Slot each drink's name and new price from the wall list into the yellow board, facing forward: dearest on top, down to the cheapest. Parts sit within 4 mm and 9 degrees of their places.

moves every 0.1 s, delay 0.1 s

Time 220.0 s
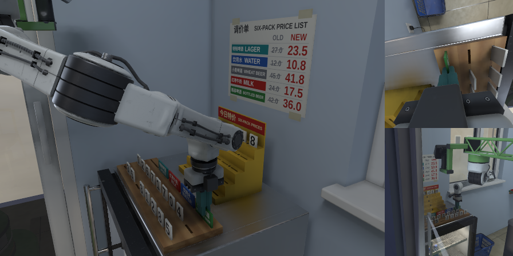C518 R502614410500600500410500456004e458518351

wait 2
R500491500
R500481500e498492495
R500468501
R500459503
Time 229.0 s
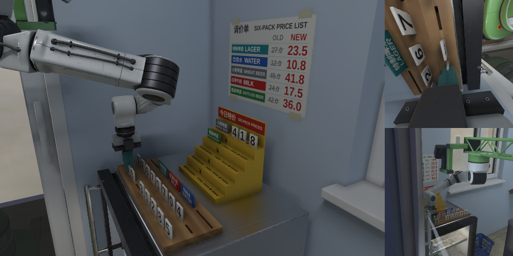C518 R437614481500600500410500456004e474523415

R500491500
R501481500
R509471500
R518465499
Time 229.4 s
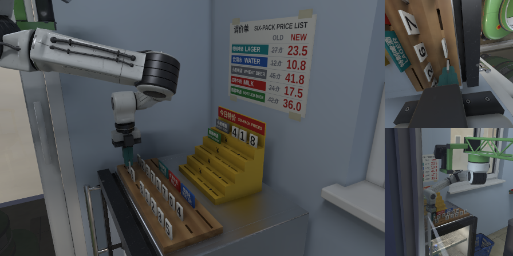C518 R437608481500600500410500456004e475520415

R532465498
R543471498e504480478
R550477498e502486479
R552482498
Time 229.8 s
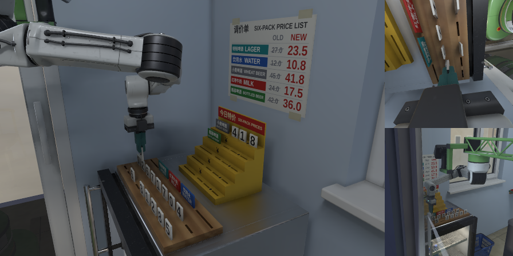C518 R452595480500600500410500456004e477510408

R554486498
R555488497
R555489497
R555490498
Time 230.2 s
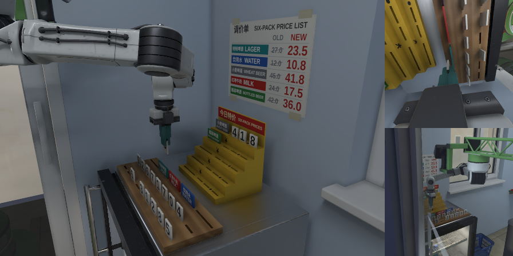C518 R475589479500600500410500456004e477506401

R555491498
R555491498
R555490498
R554491498
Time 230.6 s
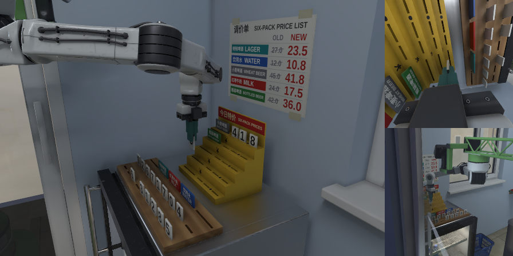C518 R496586478500600500410500456004e477505401

R553492497
R550494498
R540496499
R528499499
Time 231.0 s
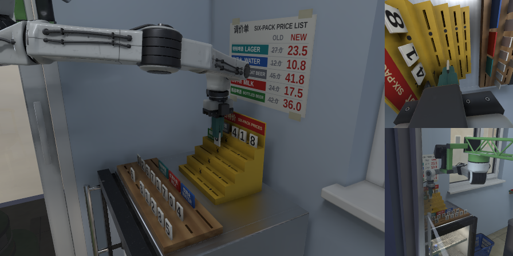C518 R521582477500600500410500456004e477506407

R516502499
R507505500
hold
hold
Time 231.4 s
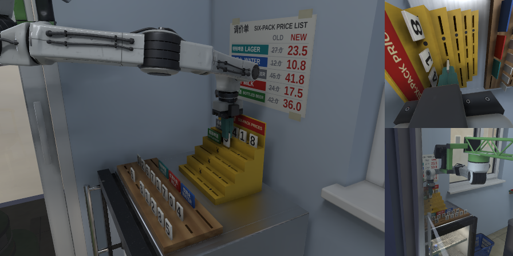C518 R527583476500600500410500456004e477508412

R499500500
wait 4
R500501500
R499503500501500501500
R499505500
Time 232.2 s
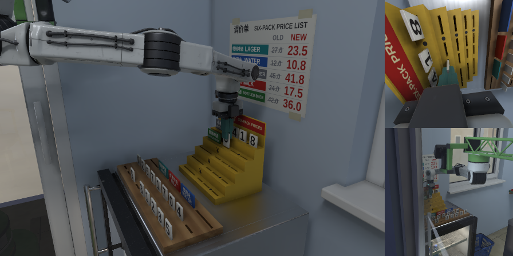C518 R527584476500600500410500456004e477508412

R500505500
R500505500
R500506500
R500506500
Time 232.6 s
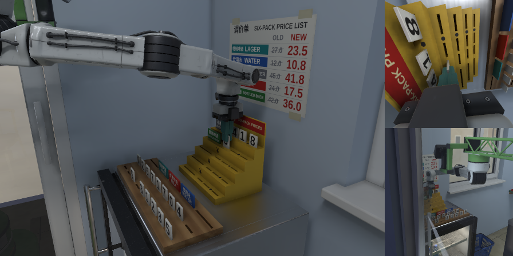C518 R527586477499600501410500456004e477510413

R500505500
R500503499
hold
hold
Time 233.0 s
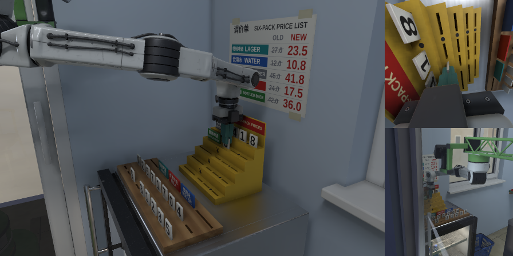C518 R527588476500600501410500456004e477511413

R499500500499500500515
R499500500499500500506
hold
R500500500
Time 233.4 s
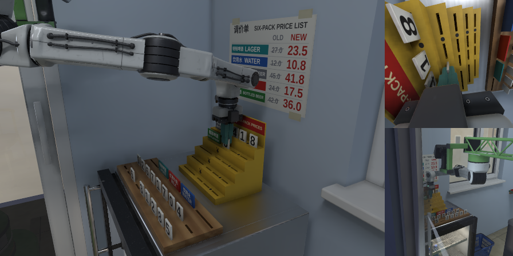C518 R526588476500600500410500456009e477511413

hold
hold
hold
hold
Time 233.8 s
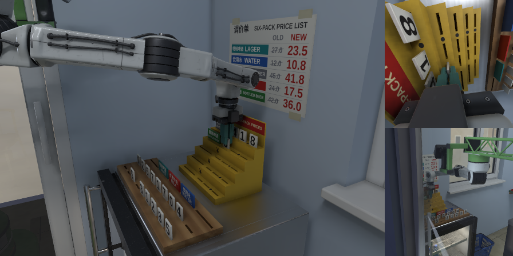C518 R526588476499600500410500456010e477511414

hold
R500488500
R498478500
R489477499
R478485499
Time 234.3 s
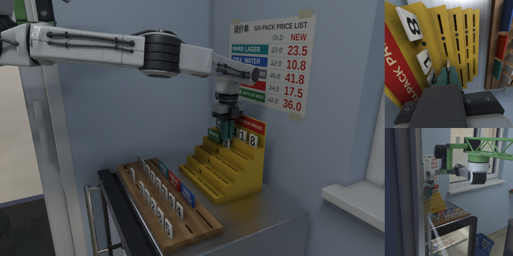C518 R526584477500600500410500456010e477508412

R465496498
R454506498500500500511
R450513498
R450516499
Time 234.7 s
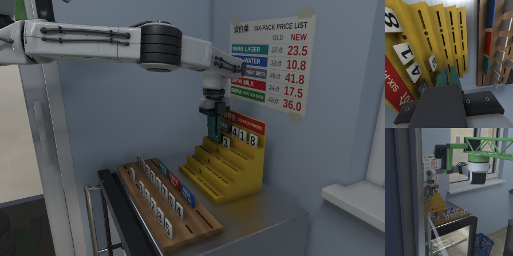C518 R512581476500600500410500456010e478504403

R450518498
R450519498
R451519498
R451519498
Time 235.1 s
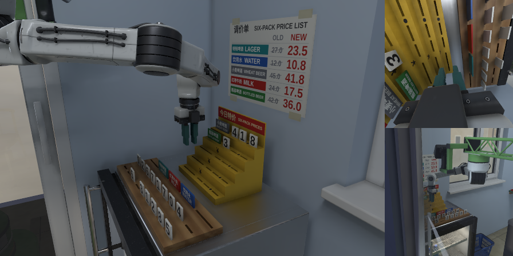C518 R491589476500600500410500456021e477506398

R451519498e499511501
R451520498499500500500e499513503
R454520499
R458519499
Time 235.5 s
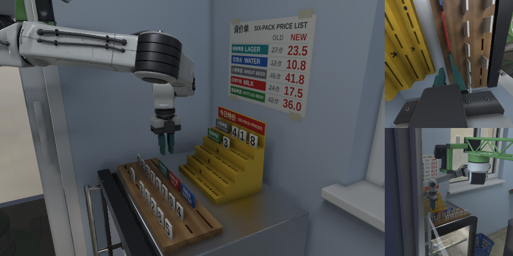C518 R471597475500600500410500456021e477510398

R467516499
R478512499
R489509500
R496507500
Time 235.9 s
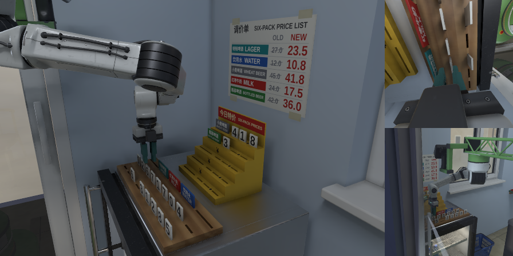C518 R456604475500600500410500456021e476515401

R499504499
hold
hold
hold
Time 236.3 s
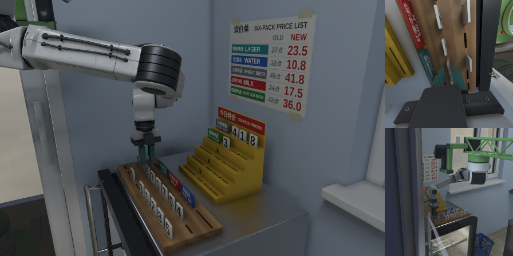C518 R455606475500600500410500456021e476516402

R500511500
R500522500500500500479
R499519500
R500509500
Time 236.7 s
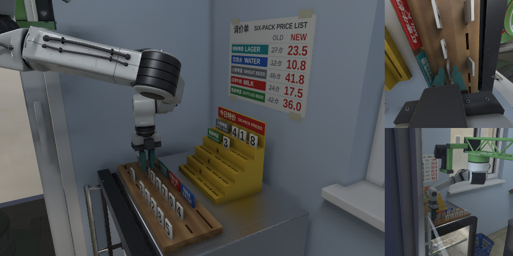C518 R455612475500600500410500456021e476519402

R500503500
hold
hold
hold
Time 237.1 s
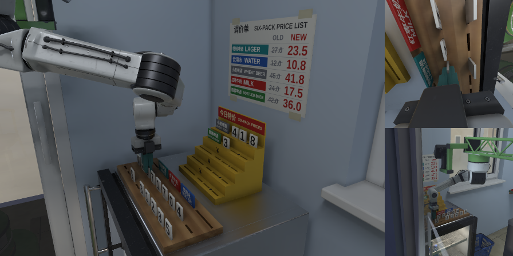C518 R455614475500600500410500456005e475520403

hold
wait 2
R500491500
R502481499
R510471498
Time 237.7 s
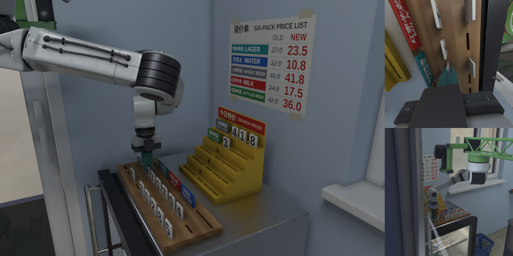C518 R455611475500600500410500456004e475520403

R521467497
R533468497
R543472496
R549476495
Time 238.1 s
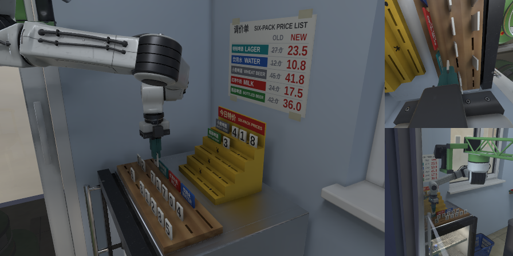C518 R466598473500600500410500456004e477511398

R551479495
R552482495
R553483495
R553484494
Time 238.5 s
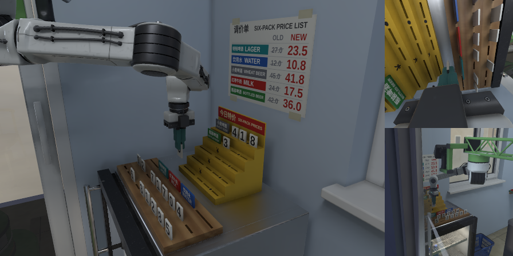C518 R485591471500600500410500456004e477505394

R552485494
R552486495
R552486495
R552487495
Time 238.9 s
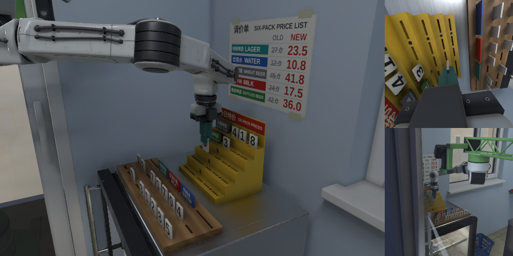C518 R510583468500600500410499456004e477504396

R549488495
R538492497
R526497497
R515502498
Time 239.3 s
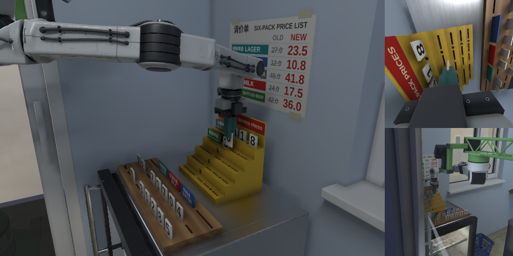C518 R529579466500600500410499456004e478504403

R506504500
R502503500
R500501500
hold
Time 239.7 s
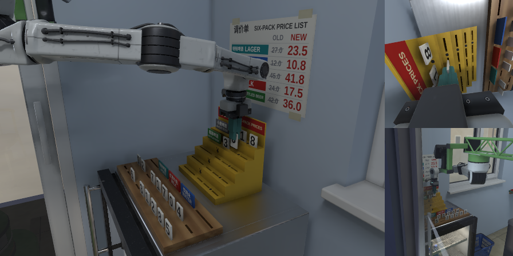C518 R532580466500600500410500456004e478505406

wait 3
R500501500
R500502500
R500504500
R500505500
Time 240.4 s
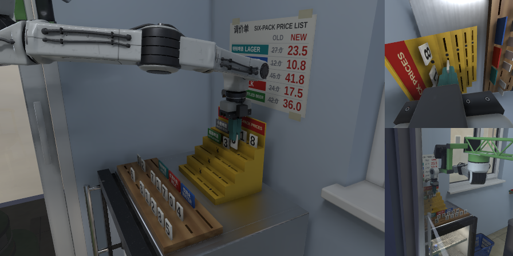C518 R532581466500600500410500456004e478506406

R499506500
R499506500
R500505500
R500505500
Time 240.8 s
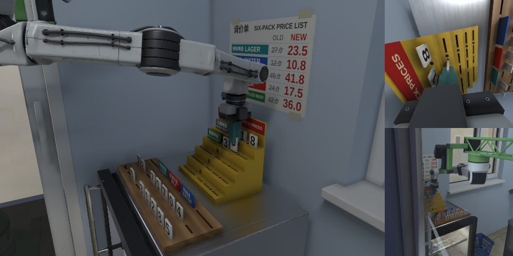C518 R531583466500600500410500456004e477507407

R500506500
R500506500
R500505500
R500505499
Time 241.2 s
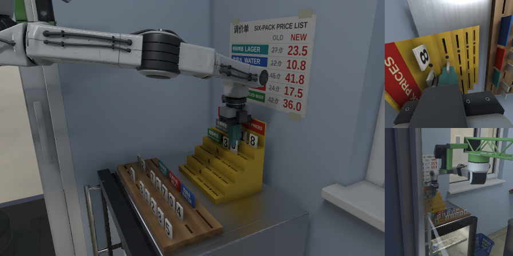C518 R532586466500600500410500456004e477509407

R500505499
R500504500
hold
hold
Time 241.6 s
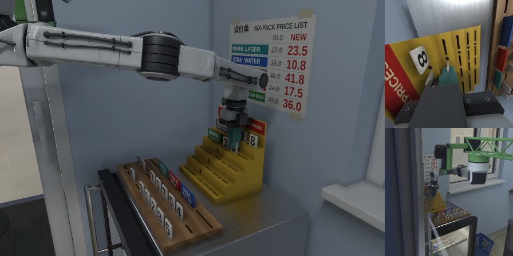C518 R532588466500600500410500456004e477510408

R499500500500501500514
R499500500500501500506
hold
hold
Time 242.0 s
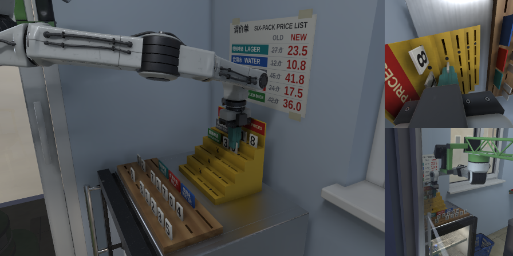C518 R532588466500600499410500457004e477510408

hold
hold
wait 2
R500488500
R499477499
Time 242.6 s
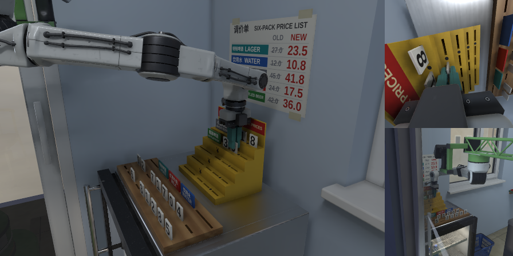C518 R531588466500600499410500457010e477510408

R494474495
R487480489
R478492481
R469505474501500500511
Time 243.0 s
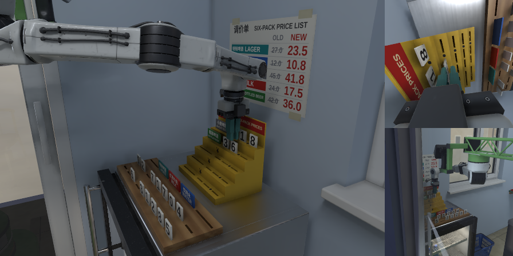C518 R529579464500600499410500457010e478504402

R464514470
R463518469
R463520470e490508460
R464520470
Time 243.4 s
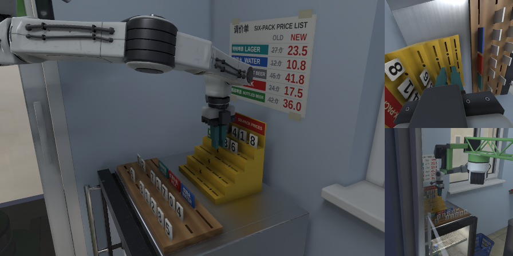C518 R514584452501600500410501457019e475503383

R463520469500499501500
R463520469
R463521470
R464521471
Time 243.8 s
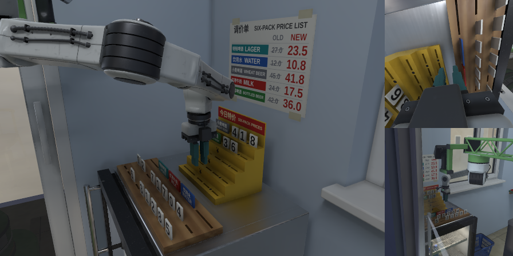C518 R499593439501600500410501456021e469506367

R466521472
R469519474
R477516480
R484512487
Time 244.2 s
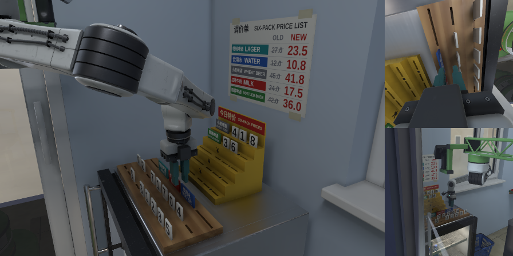C518 R484602428500600500410501456021e463509356

R492509493
R497507497
hold
hold
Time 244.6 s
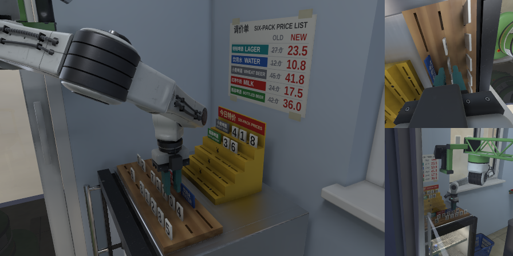C518 R480606424500600500410500456021e461510353

hold
R500512500
R499523500500500500479
R499520500
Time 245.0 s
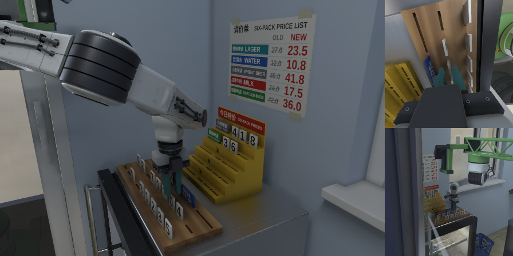C518 R480608424500600500410500456021e461512353

R499509500
hold
R500500500
hold
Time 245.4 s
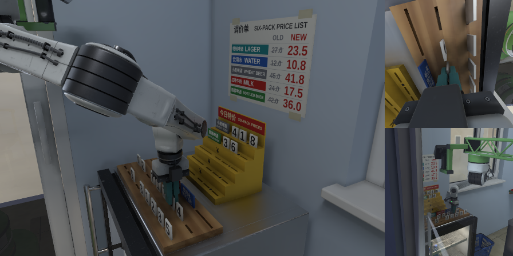C518 R479614424500600500410500456009e461515354

hold
R500491500
R501481501e499491497
R507471504
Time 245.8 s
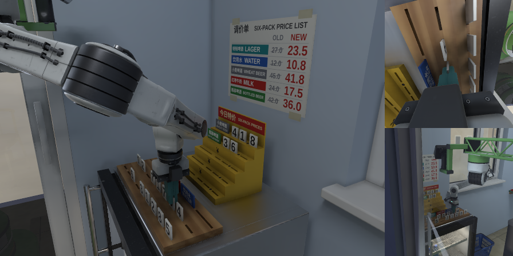C518 R480612424500600500410500456004e461514354

R516466509
R528466515
R538470520
R543476523
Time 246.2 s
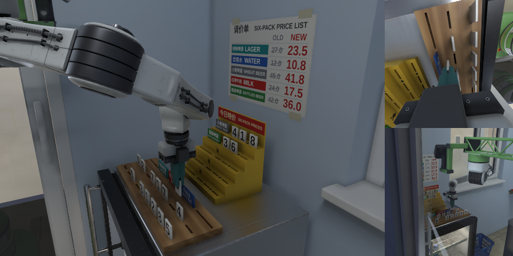C518 R486599428500600500410500456004e463507356

R546480524
R547483524
R547485524
R547486525
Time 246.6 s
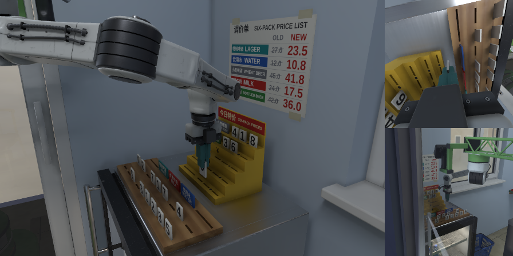C518 R506590437499600500410500456004e470505368

R546486525
R546486525
R543488523
R534492518
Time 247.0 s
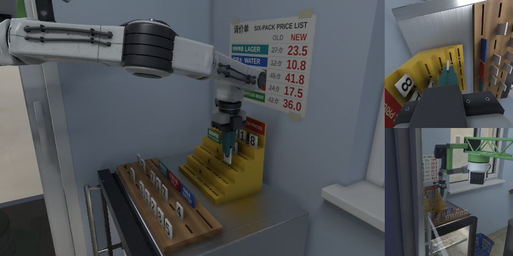C518 R523585446499600500410499456004e475505386

R524497512
R514501506
R507504502
R502504500
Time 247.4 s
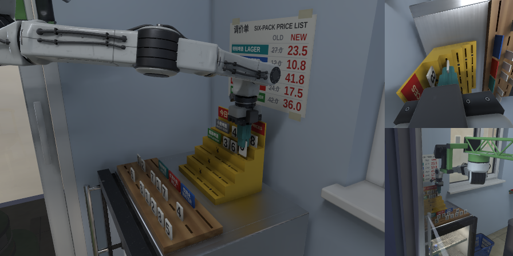C518 R537582453500600500410500456004e477507399

hold
hold
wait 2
R500500500
R500501499
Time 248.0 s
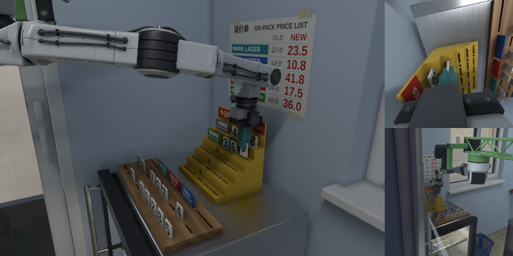C518 R538583453500600500410500456004e477507400

R500503499
R500505499
R500506500
R500505500
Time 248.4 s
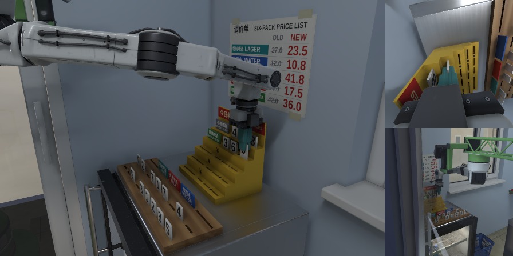C518 R538585453500600500410500456004e477508400

R500505500
R500505500
R499505500
R499503500
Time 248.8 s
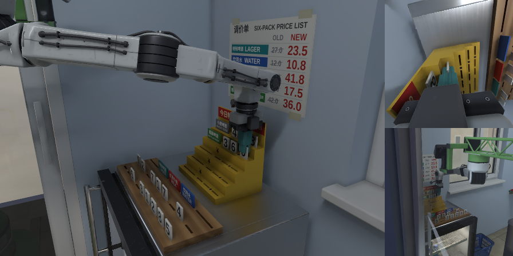C518 R538587453500600500410500456004e477510400

hold
R500500500
hold
R500500500501500501514
R500500500501500500506
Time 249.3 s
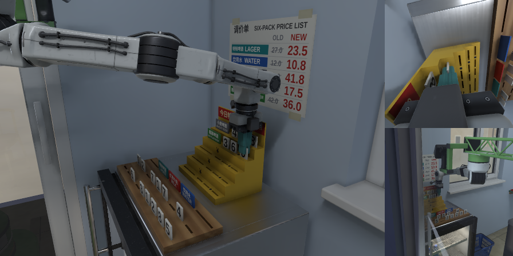C518 R538588453500600500410500456004e477510401

R500500500500500500500
hold
hold
hold
